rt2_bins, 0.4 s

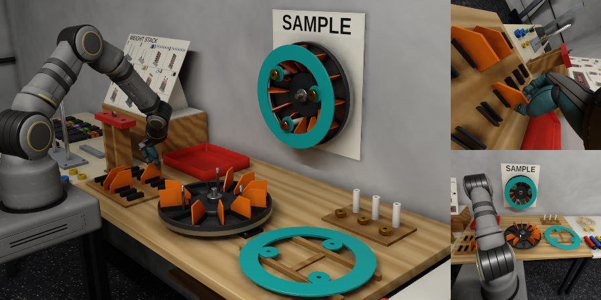R 508 188 859, 25 -1 -97, 2 100 0, 16, tips 13 25 105, 18 53 105, 4 54 105. Base. Camera -351 -1185 1430, 61 73 -31, 76 -65 -4

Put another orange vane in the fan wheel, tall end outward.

0 128 128 128 128 128 128 255 128 134 128 128 122 128 128 122 128 128 128 128
